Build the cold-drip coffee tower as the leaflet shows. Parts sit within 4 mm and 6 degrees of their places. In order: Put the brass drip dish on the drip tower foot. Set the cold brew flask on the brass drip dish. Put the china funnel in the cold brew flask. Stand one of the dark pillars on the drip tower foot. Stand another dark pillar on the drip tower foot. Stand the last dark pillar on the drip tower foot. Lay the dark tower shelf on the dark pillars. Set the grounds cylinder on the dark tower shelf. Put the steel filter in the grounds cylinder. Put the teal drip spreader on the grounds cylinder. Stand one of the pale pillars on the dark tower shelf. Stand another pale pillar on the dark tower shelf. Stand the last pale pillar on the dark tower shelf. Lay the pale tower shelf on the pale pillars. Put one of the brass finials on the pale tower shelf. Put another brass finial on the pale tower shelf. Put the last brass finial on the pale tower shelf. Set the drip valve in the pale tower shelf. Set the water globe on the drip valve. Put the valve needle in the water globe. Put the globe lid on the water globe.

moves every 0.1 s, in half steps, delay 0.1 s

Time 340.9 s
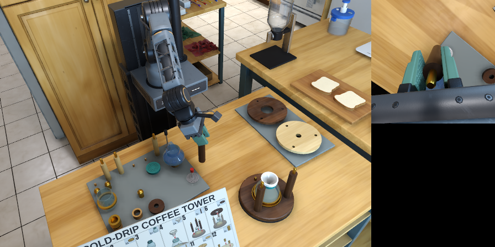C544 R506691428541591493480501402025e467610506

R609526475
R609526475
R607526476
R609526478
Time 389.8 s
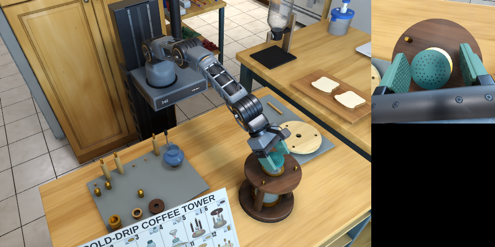C544 R560687400548577458434500425072e492641493

hold
R500484500
R497462503500500500469
R481448508499500498500
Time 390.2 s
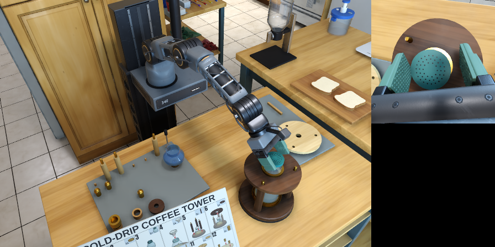C544 R560687400548577458434501425072e492641493

R457460520497500497500
R434486534496500495500
R416508546495500494500
R407520551495500494500
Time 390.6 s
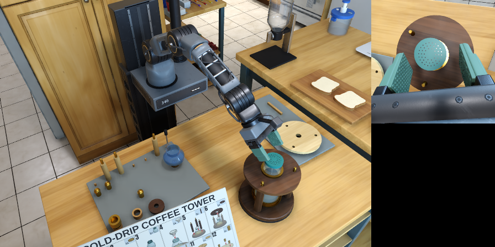C544 R552679404550575457434501425066e487627498

R404524551495500494500
R406526549496500495500
R407526551496500495500
R406526552495500494500
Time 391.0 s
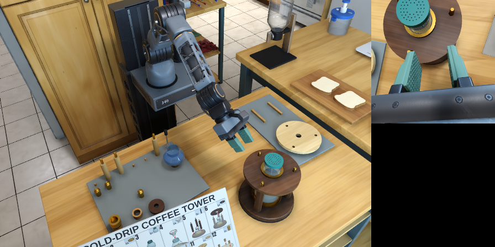C544 R536683413553571453434501425041e476612507

R407526551495500494500
R409524550495498494500
R407524551495498494500
R407524551495500494500
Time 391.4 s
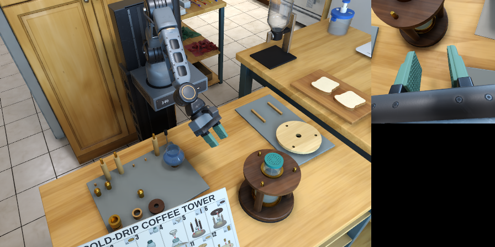C544 R514688425556566450433500425040e467604514

R407524551495500494500
R409524550495498494500
R409524550495498494500
R406524549496498493500
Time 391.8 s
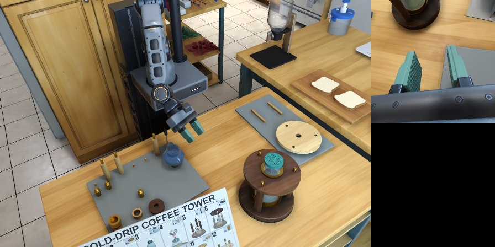C544 R494692435559561447433500425040e459600519

R406524549495500491500
R407524548494500492500
R410524548495500494500
R410522548495498494500
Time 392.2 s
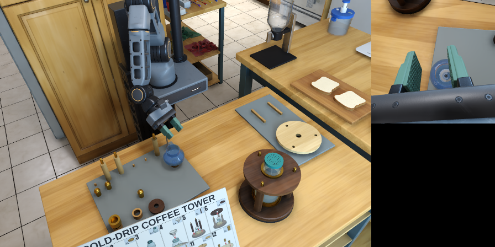C544 R475697446562556445433501426040e450600521

R415520547495498494500
R431518536496500495500
R452514527499500496500
R475508513
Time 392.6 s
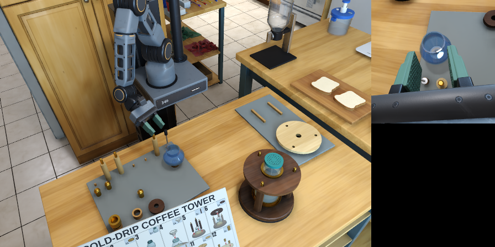C544 R458701455564551443433500426040e441601520

hold
hold
hold
R500524500
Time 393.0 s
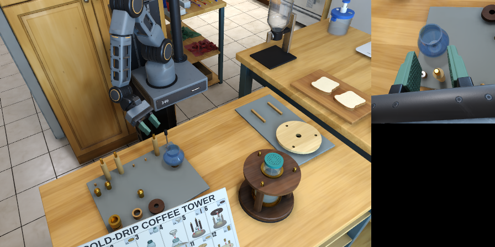C544 R455702457565550443434501425040e438602520

R500548500
R502570499
R502574499
R501564502
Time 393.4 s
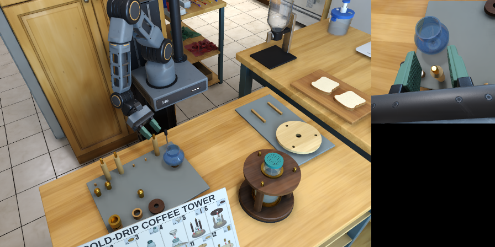C544 R455710457565550443434501425040e435607513

R500544500
R500522500
R500508500
hold
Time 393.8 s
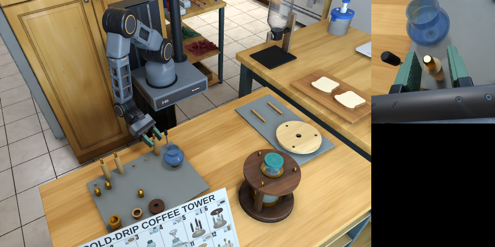C544 R455720457565550443434501425040e432614505

R500500500500500500460
hold
hold
hold
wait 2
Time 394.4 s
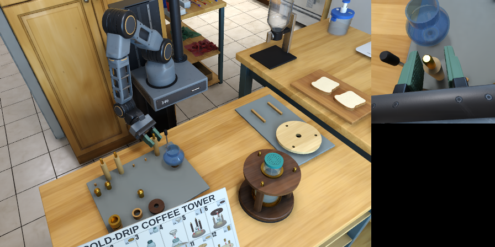C544 R455720457565550443434501425028e432614505

hold
hold
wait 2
R500476500
R500450500
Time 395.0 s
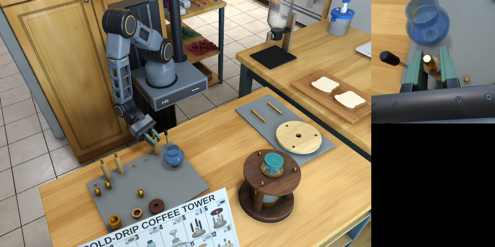C544 R455720457565550443434501425020e432614505

R501422502
R504408499
R512402493
R521408491
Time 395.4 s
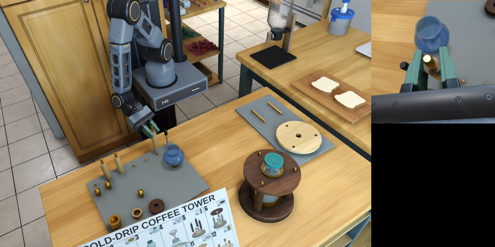C544 R455706457565550443433501425020e437604516

R530416486
R537424482
R548434476
R558442473
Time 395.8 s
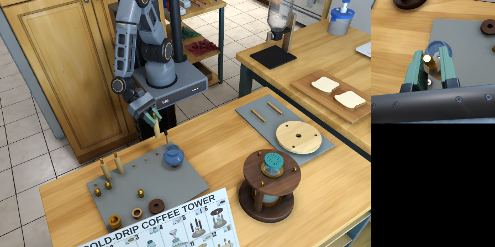C544 R461689454565551443433501425020e446596530

R568452470
R574458464
R583468460
R591476456
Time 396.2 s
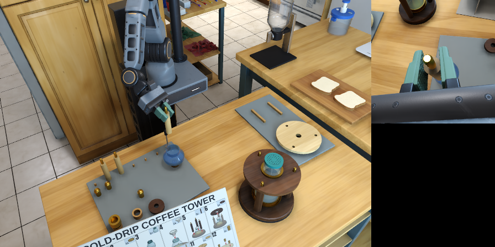C544 R475678448565551443434501425020e451594536

R598480455
R600480454
R598480455
R598482455
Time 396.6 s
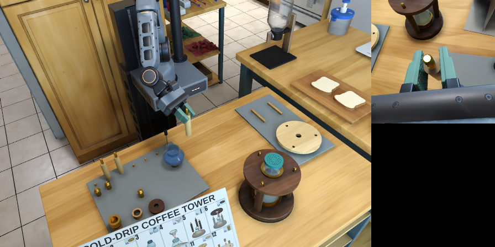C544 R491674440565551443434501425020e456595532

R598484455
R597482454
R598482453
R598482453
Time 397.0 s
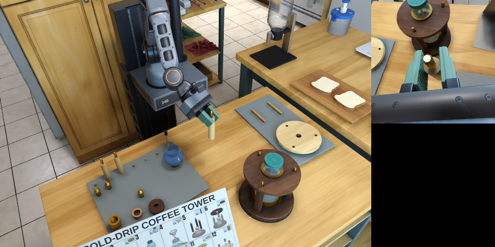C544 R514670429565551443434501425020e463598525

R598482453
R597482454
R597482454
R597482454
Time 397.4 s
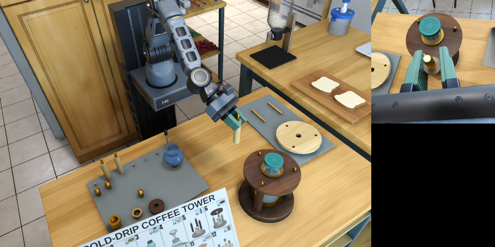C544 R535666420565551443434501425020e471603517

R595484452498500501500
R595484452
R598482453
R597484454
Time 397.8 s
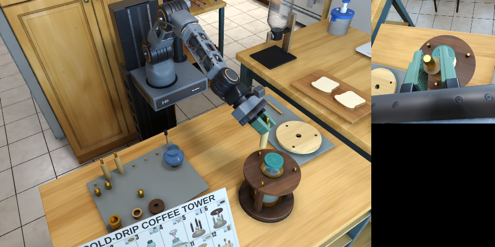C544 R555662410565551443434500425020e482613508

R585498458
R572514461
R552538472
R533554480
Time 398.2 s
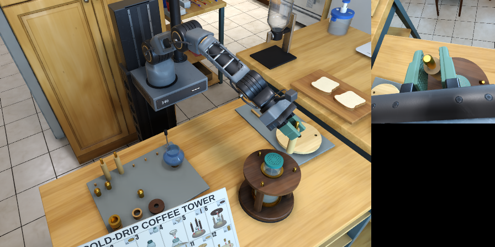C544 R572661403565551443434500425020e493630499

R517558489
R506550495
R499530498
R497512500
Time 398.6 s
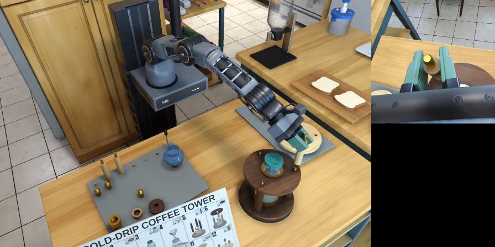C544 R578672399565551443434500425020e497640496

hold
hold
R499510498
R497520497
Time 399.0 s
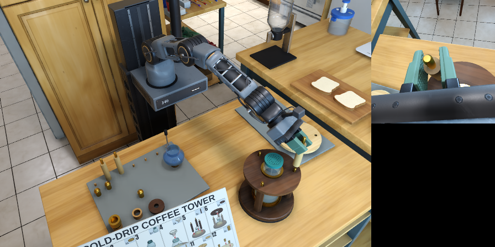C544 R578673399564551443434500425020e497640496

R497528497
R500526497
R500524500
R500522500
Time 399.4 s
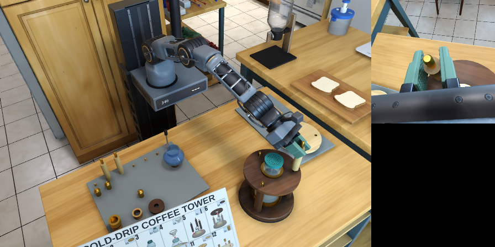C544 R578678398564551443434500425020e497642495

R500514500
hold
hold
R500500500502498499514
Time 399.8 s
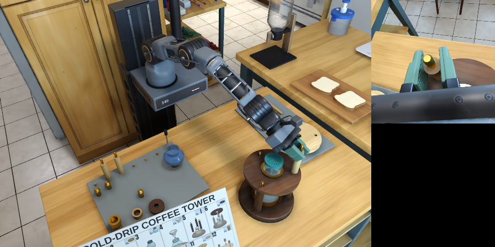C544 R578681398564551443434500425020e497643495

hold
R500500500500500500500
R500500500
hold
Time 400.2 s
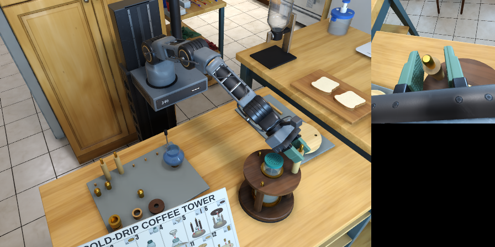C544 R578681398565551444434501425035e497643495

hold
hold
hold
hold
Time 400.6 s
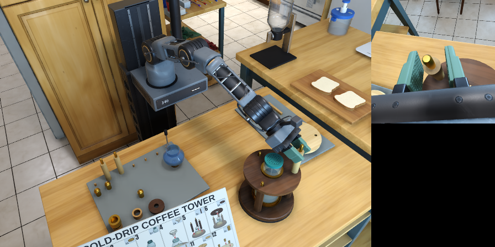C544 R578681398565551444434501425034e497643495

R500474500
R500446500
R500414500
R494406499
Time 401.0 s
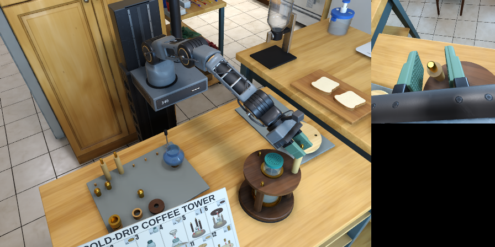C544 R578674399565551444434501425034e497642495

R473424504
R444460510
R415494516501502502500
R397518520501504502500
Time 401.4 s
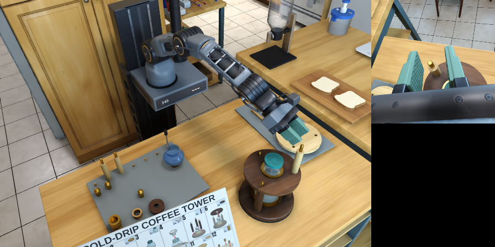C544 R570661400565551443434501425034e493632498

R391530522501504502500
R390532524501504502500
R390534524
R390534524503504503500
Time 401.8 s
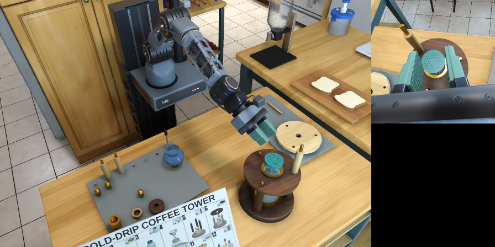C544 R548666405563552442432501427034e481616505

R391532522
R391532522501502502500
R390532521501504502500
R391532522
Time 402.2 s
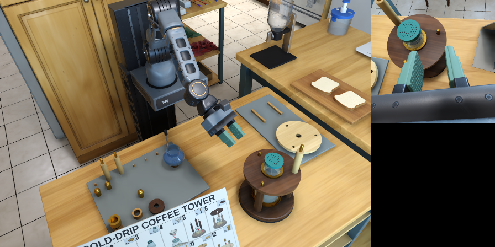C544 R528672409561553441430501428034e471608510

R391532522503504500500
R390534524
R389534522501504502500
R391530522
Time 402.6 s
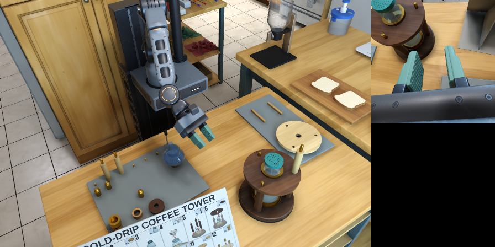C544 R503679415559553440428501430034e463604513

R391530522503504503500
R391532522
R389532522501504502500
R391532522501504502500
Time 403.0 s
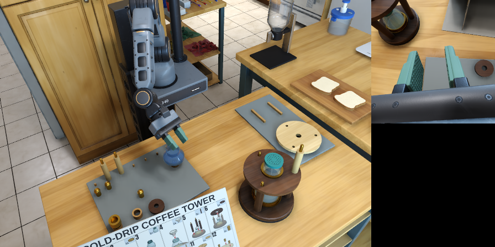C544 R480686420557555439427501432034e455603514

R391532522
R391532522501502502500
R391532522501504502500
R390532524503504500500
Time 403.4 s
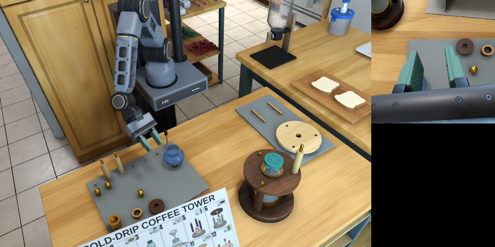C544 R461691424556555438425501433034e445604513

R391530525501504502500
R390530524503504503500
R394530523503504503500
R401528522
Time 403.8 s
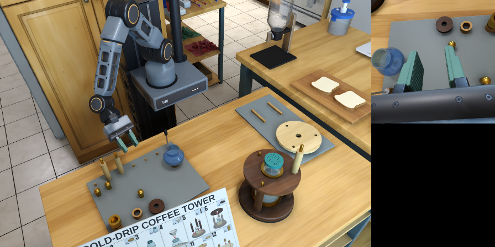C544 R435698430553557437423501436034e435607512

R419524518500504500500
R442516512
R471510506
R490504500501500502500
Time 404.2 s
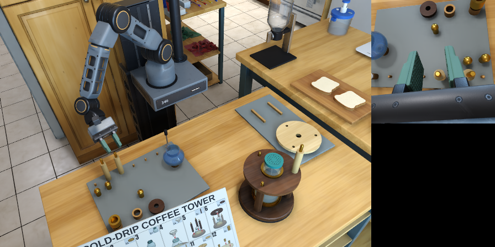C544 R420702433552557436422501437034e426611512

R500500500
hold
R501504502
R501524502
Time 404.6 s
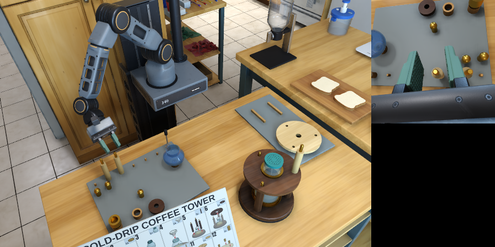C544 R419703433552557437422501437034e425612512

R501546504
R501564504
R503574503
R501564502
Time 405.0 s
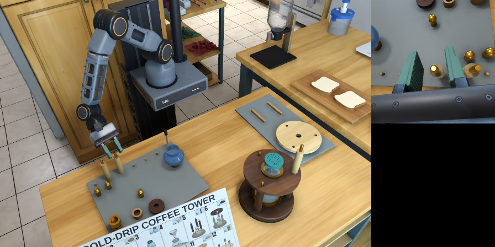C544 R420713434552557437422501437034e423616508

R501544502
R500520500
R500508500
hold
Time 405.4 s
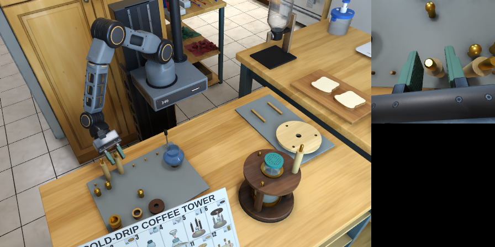C544 R420721434552557437422501437034e420622504

R500500500500500500465
hold
hold
hold
hold
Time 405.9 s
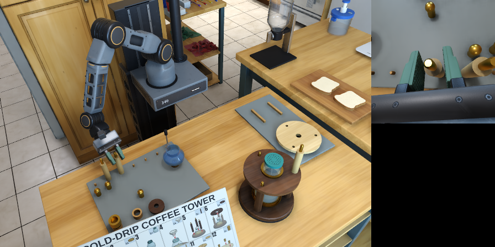C544 R420721434552557437422501437030e420622504

hold
hold
hold
R500474500
R502446499
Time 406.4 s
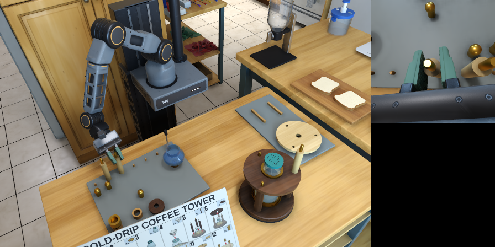C544 R420721434552557437422501437021e420622504

R513422497
R529420491
R560434479500498500500
R587454467500496500500
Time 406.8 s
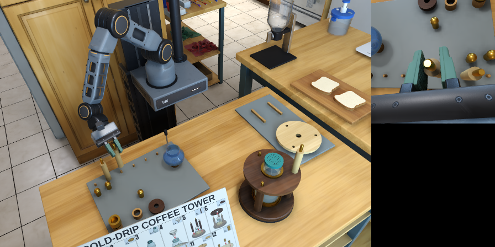C544 R422707433552557436422501437021e425613509

R603466462500496500500
R605468460500496500500
R604466463500496500500
R603466462499496498500
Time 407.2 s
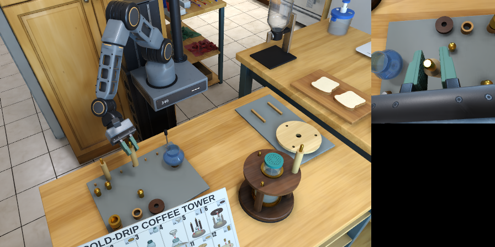C544 R442699426553558438424501435021e437608510

R603466462499496498500
R605466460500496500500
R604468463500496500500
R603468464500496500500
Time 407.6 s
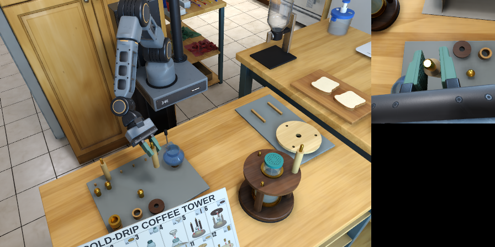C544 R461693419555557439425501434021e447607509

R602468463500496500500
R603468462500496500500
R606468462499496498500
R604466463499496498500
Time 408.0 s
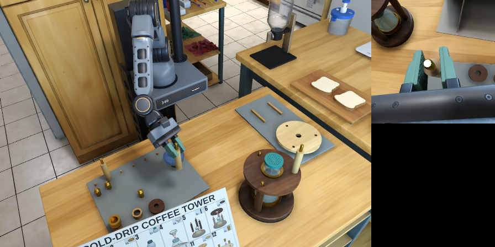C544 R485686410557558442428501431021e455608507

R603466464500496500500
R602466463500496500500
R603466462
R605466460497496500500
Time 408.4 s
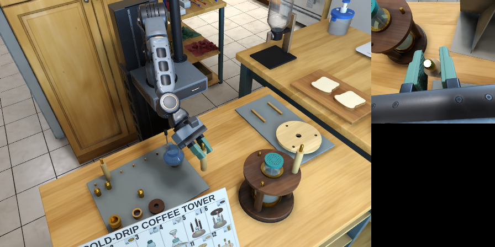C544 R507679402558558443430501429021e464611504

R603466462
R602468463500496500500
R602468463500496500500
R602470463500496500500
